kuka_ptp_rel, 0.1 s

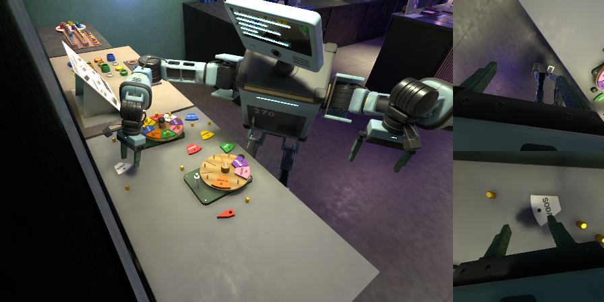R joints 138 76 -108 101 -98 75 46, 531 -482 56, 26 -8 -96, -33 -95 -1, 67. L joints 151 59 -88 103 -69 111 -131, 457 329 265, 0 0 -100, 0 -100 0, 110. Torso joints 323. Base. Camera 1098 77 740, -73 -22 -65, -32 94 5

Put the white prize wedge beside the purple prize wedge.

R: PTP_REL {A1 -0.67, A2 0.76, A3 0.19, A4 -1.41, A5 0.27, A6 -1.43, A7 -4.28}
